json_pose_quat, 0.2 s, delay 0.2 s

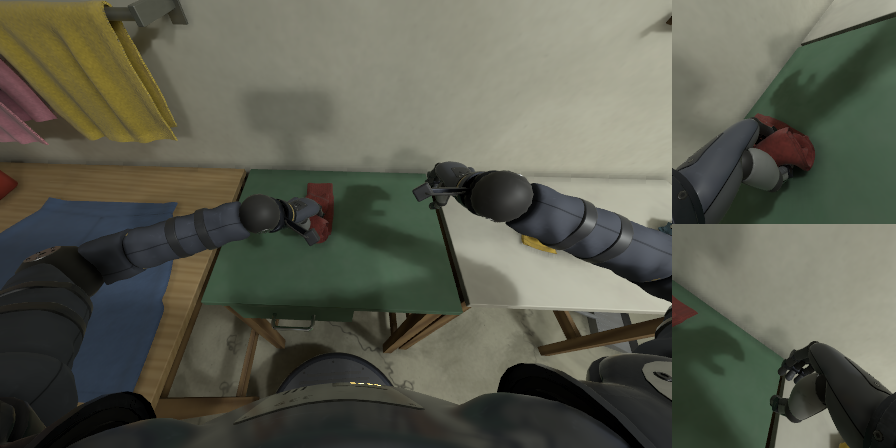R 491 -255 932, 25 -3 -97, 96 -10 26, 31, tips 15 24 124, 21 70 125, 4 70 125, -12 71 122, -27 73 110. L 491 39 816, 6 -4 -100, -82 57 -8, 17, tips 17 -41 120, 20 -67 124, 4 -77 125, -13 -86 122, -27 -87 109. Base. Head -3 54. Camera 123 -5 1343, 59 -4 -81, -6 -100 0
{"right": {"position": [0.491, -0.255, 0.932], "rotation": [0.097, 0.737, 0.663, 0.086], "gripper": 0.031, "thumb": [0.015, 0.024, 0.124], "index": [0.021, 0.070, 0.125], "middle": [0.004, 0.070, 0.125], "ring": [-0.012, 0.071, 0.122], "little": [-0.027, 0.073, 0.110]}, "left": {"position": [0.491, 0.039, 0.816], "rotation": [0.017, -0.462, 0.886, -0.034], "gripper": 0.017, "thumb": [0.017, -0.041, 0.120], "index": [0.020, -0.067, 0.124], "middle": [0.004, -0.077, 0.125], "ring": [-0.013, -0.086, 0.122], "little": [-0.027, -0.087, 0.109]}, "base": [0.000, 0.000, 0.000], "head": [-0.060, 0.942]}

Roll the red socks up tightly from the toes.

{"left": {"position": [0.489, 0.040, 0.816], "rotation": [0.015, -0.462, 0.886, -0.038], "gripper": 0.041, "thumb": [0.016, -0.020, 0.125], "index": [0.020, -0.075, 0.126], "middle": [0.004, -0.076, 0.126], "ring": [-0.013, -0.077, 0.122], "little": [-0.028, -0.079, 0.110]}, "head": [-0.057, 0.939]}
